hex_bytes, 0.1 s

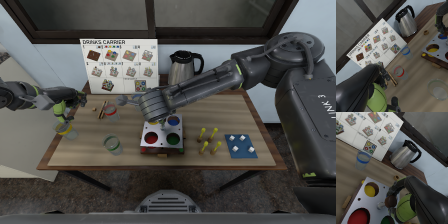R -24 433 312, -2 100 0, 24 0 97, 20, tips 5 29 123, 25 62 124, 8 67 125, -10 43 56, -22 42 51. L -313 371 287, 0 100 0, -25 0 -97, 27, tips 16 -18 107, 16 -76 108, 6 -43 74, -10 -40 66, -22 -39 59. Base. Head 0 52. Camera 586, 0 78 62, 100 0 0

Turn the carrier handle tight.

8077FC7FE8057F88A7F398157F680980380F7FF8008008008008008008008008007FB801801800800800B6F800800800800800800800800800800800800800800800800800800800800
